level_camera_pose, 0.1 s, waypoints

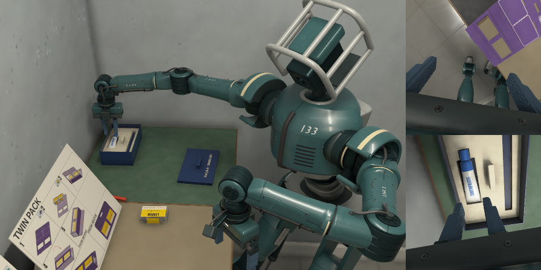R -384 951 1530, 0 100 0, 100 0 0, 30. L 60 805 744, 0 100 0, -57 0 82, 110. Base. Camera 1061, -1 54 84, 100 2 0
R404738632500600500600500500030 L515701436500600500443500582110 B500500500

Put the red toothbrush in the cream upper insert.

R404737632499600500600501500030 B474511534
